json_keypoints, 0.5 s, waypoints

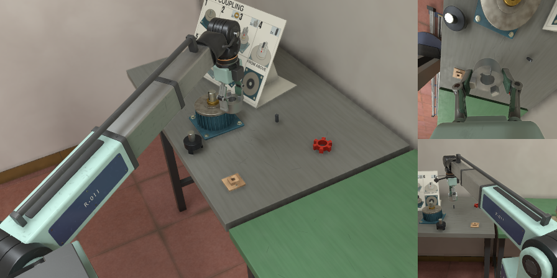R 346 -699 171, -1 0 -100, 27 -96 0, 58. Base. Camera -673 -97 975, 70 -35 -62, -53 -84 -13
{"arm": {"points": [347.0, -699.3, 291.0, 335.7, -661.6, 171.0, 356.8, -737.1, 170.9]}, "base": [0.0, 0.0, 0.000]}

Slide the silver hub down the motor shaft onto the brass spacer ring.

{"arm": {"points": [459.4, -710.5, 293.8, 433.6, -688.6, 173.7, 485.8, -732.9, 173.9]}, "base": [0.3, -0.2, 0.001]}
